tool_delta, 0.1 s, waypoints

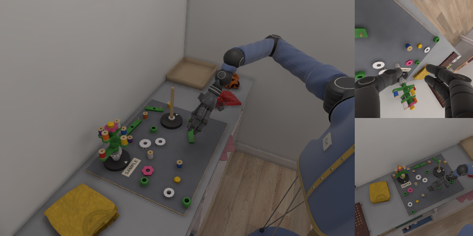R 100 775 854, -50 72 -48, 14 -48 -86, 56, tips 0 -40 177, 15 39 178, -15 38 178. Base. Camera 987, 3 65 76, 100 -4 0

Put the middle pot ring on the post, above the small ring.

R501510507501498504501t500500500i500500500m500500500 B500501500
